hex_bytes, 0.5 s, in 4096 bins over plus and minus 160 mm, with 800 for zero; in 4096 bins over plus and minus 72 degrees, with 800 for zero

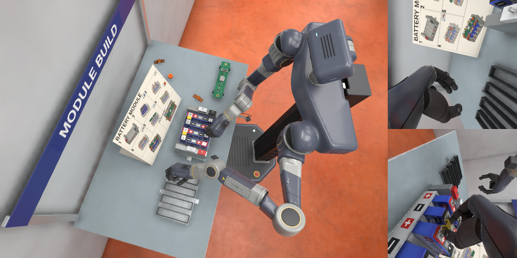R 129 1120 388, -60 78 17, -27 0 -96, 5, tips 15 32 124, 16 59 126, 7 44 64, -10 43 57, -21 41 52. L -30 1073 133, -36 80 -48, 80 0 -60, 29, tips 15 -25 124, 23 -68 125, 6 -69 125, -10 -40 66, -22 -39 60. Base. Camera 1244, 5 94 33, 100 -5 0

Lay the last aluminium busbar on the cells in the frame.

800800800800800800DD67F878A80C7E7869811800800800800800800800800800800800800800800800B1C800800800800800800800800800800800800800800800800800800
